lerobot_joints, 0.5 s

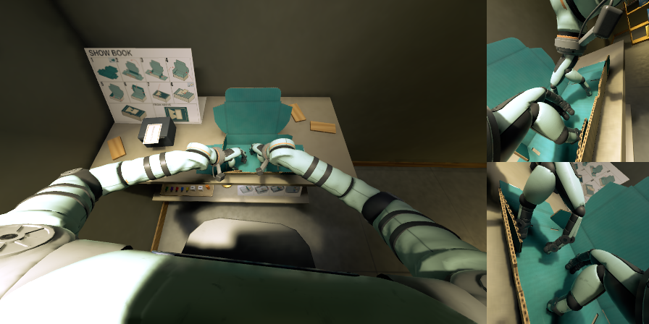R joints 38 26 -54 100 43 -74 53, 443 -14 15, 1 0 -100, 81 58 1, 60, tips 13 3 105, 18 75 105, 3 76 105. L joints 35 46 -59 113 43 -45 53, 401 50 37, -3 -31 -95, -79 59 -17, 29, tips 12 -14 106, 17 -55 106, 3 -55 105. Torso joints 274. Base. Head 6 56. Camera 106 7 604, 47 5 -88, 10 -100 -1
{"right_j1.pos": 37.7, "right_j2.pos": 26.3, "right_j3.pos": -54.1, "right_j4.pos": 100.1, "right_j5.pos": 42.9, "right_j6.pos": -73.9, "right_j7.pos": 52.9, "right_grip.pos": 74, "right_thumb_x.pos": 12.7, "right_thumb_y.pos": 3.1, "right_thumb_z.pos": 104.6, "right_index_x.pos": 18.0, "right_index_y.pos": 75.3, "right_index_z.pos": 105.2, "right_middle_x.pos": 3.5, "right_middle_y.pos": 75.7, "right_middle_z.pos": 105.0, "left_j1.pos": 34.8, "left_j2.pos": 46.0, "left_j3.pos": -59.4, "left_j4.pos": 112.7, "left_j5.pos": 43.4, "left_j6.pos": -44.8, "left_j7.pos": 53.3, "left_grip.pos": 36, "left_thumb_x.pos": 12.4, "left_thumb_y.pos": -14.1, "left_thumb_z.pos": 105.8, "left_index_x.pos": 17.4, "left_index_y.pos": -55.2, "left_index_z.pos": 105.7, "left_middle_x.pos": 3.3, "left_middle_y.pos": -55.4, "left_middle_z.pos": 105.3, "t1.pos": 274.2, "forward.pos": 0.0, "left.pos": 0.0, "turn_left.pos": 0.0, "pan.pos": 5.5, "tilt.pos": 56.3}

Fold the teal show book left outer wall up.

{"right_j1.pos": 37.2, "right_j2.pos": 26.1, "right_j3.pos": -54.7, "right_j4.pos": 98.7, "right_j5.pos": 42.0, "right_j6.pos": -72.0, "right_j7.pos": 52.1, "right_grip.pos": 74, "right_thumb_x.pos": 14.3, "right_thumb_y.pos": 6.2, "right_thumb_z.pos": 104.5, "right_index_x.pos": 18.0, "right_index_y.pos": 75.0, "right_index_z.pos": 105.2, "right_middle_x.pos": 3.5, "right_middle_y.pos": 81.7, "right_middle_z.pos": 107.0, "left_j1.pos": 38.4, "left_j2.pos": 53.5, "left_j3.pos": -61.4, "left_j4.pos": 109.4, "left_j5.pos": 51.5, "left_j6.pos": -35.3, "left_j7.pos": 45.0, "left_grip.pos": 48, "left_thumb_x.pos": 12.2, "left_thumb_y.pos": -11.4, "left_thumb_z.pos": 104.2, "left_index_x.pos": 17.4, "left_index_y.pos": -65.3, "left_index_z.pos": 105.2, "left_middle_x.pos": 3.3, "left_middle_y.pos": -65.7, "left_middle_z.pos": 105.3, "t1.pos": 273.5, "forward.pos": 0.1, "left.pos": 0.1, "turn_left.pos": 0.0, "pan.pos": 5.5, "tilt.pos": 56.2}
